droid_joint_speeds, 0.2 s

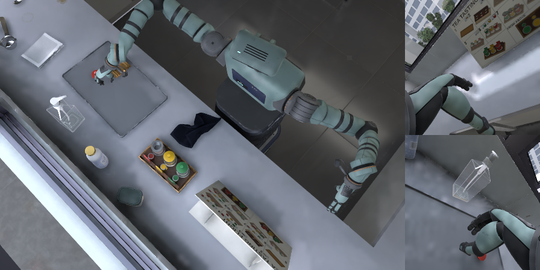R joints 76 108 -71 104 91 -63 75, 516 -517 91, 0 1 -100, 86 -50 0, 28, tips 13 19 105, 18 60 105, 4 59 106. L joints -35 57 80 124 117 -109 48, 253 562 145, 0 -1 -100, -94 -34 0, 81, tips 13 10 103, 18 -89 104, 3 -89 105. Torso joints 170. Base. Camera 781 306 1479, -26 -22 -94, -68 73 2

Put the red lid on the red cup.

[-0.23, 0.11, -0.09, -0.65, 0.35, 0.59, -1.03, 0.66, 0.000, 0.000, 0.000, 0.000, 0.000, 0.000, 0.000, 0.000, 0.000, 0.00, 0.00, 0.00, 0.00, 0.00, 0.00, 0.00, 0.00, 0.000, 0.000, 0.000, 0.000, 0.000, 0.000, 0.000, 0.000, 0.000, 0.000, 0.000, 0.000, 0.00]
